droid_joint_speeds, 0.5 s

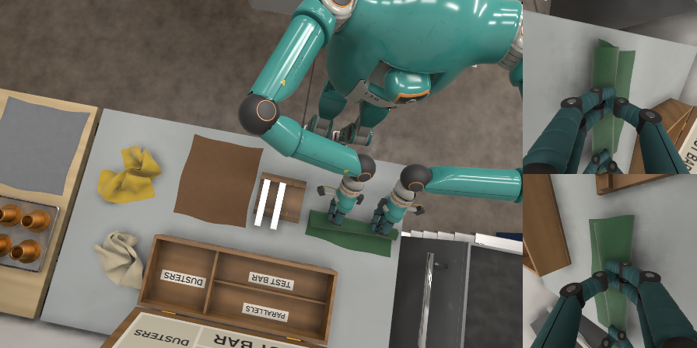R joints 98 45 -96 111 49 -70 -79, 521 -73 885, 56 0 -83, -83 1 -56, 0, tips 0 1 143, 12 2 145, -12 1 144. L joints 96 44 -93 111 -132 71 99, 521 64 887, 57 -1 -82, 82 -1 57, 0, tips 0 1 143, 12 1 144, -12 2 145. Torso joints 469. Base. Camera 577 -295 1804, -16 -3 -99, -20 98 0

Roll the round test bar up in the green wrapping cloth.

[0.00, 0.00, 0.00, 0.01, 0.00, 0.00, 0.01, 1.00, 0.000, 0.007, -0.005, 0.000, -0.008, -0.004, 0.000, -0.007, -0.003, 0.00, 0.01, 0.00, 0.01, 0.00, 0.00, 0.00, 1.00, 0.000, -0.009, -0.006, 0.000, 0.009, -0.004, 0.000, 0.007, -0.004, 0.000, 0.000, 0.000, 0.000]
